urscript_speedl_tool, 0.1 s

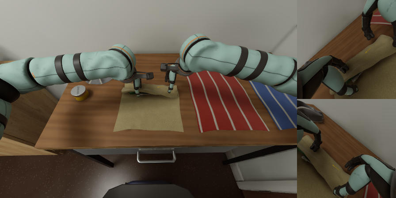R 83 355 332, -17 97 -17, 0 17 99, 57, tips 12 5 105, 18 74 105, 3 74 105. L -41 377 321, 14 98 -17, 0 -17 -99, 44, tips 13 -11 104, 18 -67 105, 3 -68 105. Base. Head 0 39. Camera 525, 0 81 59, 100 0 0

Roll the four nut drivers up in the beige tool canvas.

speedl(in_tool([0.000, 0.000, 0.000, 0.00, 0.00, 0.00]), a=5) # right
rq_move(74) # right
set_thumb([0.000, 0.000, 0.000]) # right
set_index([0.000, 0.000, 0.000]) # right
set_middle([0.000, 0.000, 0.000]) # right
speedl(in_tool([0.000, 0.018, 0.011, 0.00, 0.00, 0.00]), a=5) # left
rq_move(116) # left
set_thumb([0.000, 0.000, 0.000]) # left
set_index([0.000, 0.000, 0.000]) # left
set_middle([0.000, 0.000, 0.000]) # left
set_base([0.000, 0.000, 0.00])
set_head([0.00, 0.00])
